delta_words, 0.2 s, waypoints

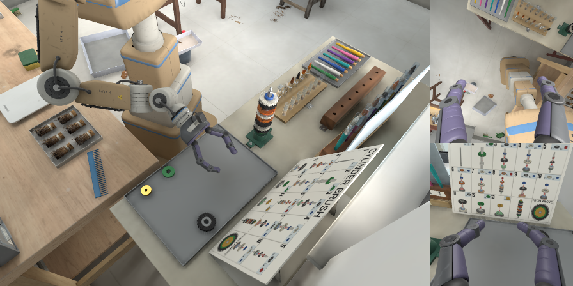R 30 677 394, 71 40 -58, -63 0 -78, 58, tips 0 -38 146, 0 37 147. L 196 325 1036, 0 100 0, -37 0 -93, 126, tips 0 75 146, 0 -74 147. Base. Camera 804, 0 83 55, 100 -1 0

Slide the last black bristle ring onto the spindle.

R left 18 down 27 near 44 cw 2 open 1t500500500i500500500 L right 0 tipaway 0 B500500500
